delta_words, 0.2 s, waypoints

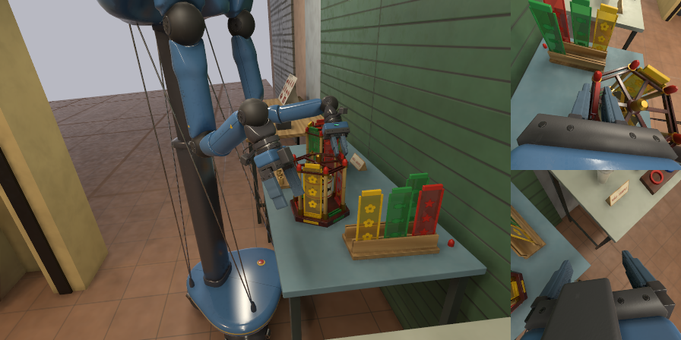R 52 360 600, 33 85 -41, -49 -22 -84, 94. L 294 432 1025, 4 67 -74, -100 -1 -7, 24. Base. Camera 1447, -4 42 91, 100 9 0

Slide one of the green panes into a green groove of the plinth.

R right 3 down 1 away 1 cw 1 L up 3 away 4 B500500500
